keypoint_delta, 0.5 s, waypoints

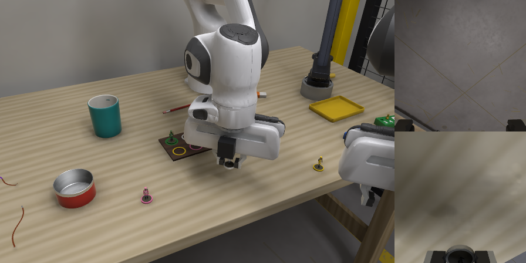R 72 449 565, 0 100 -1, 95 0 -31, 24. L 308 360 348, 0 100 0, 94 0 -34, 80. Camera 508, 0 55 83, 100 0 0

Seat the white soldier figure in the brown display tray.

R423501636505500500496500502 L500500500
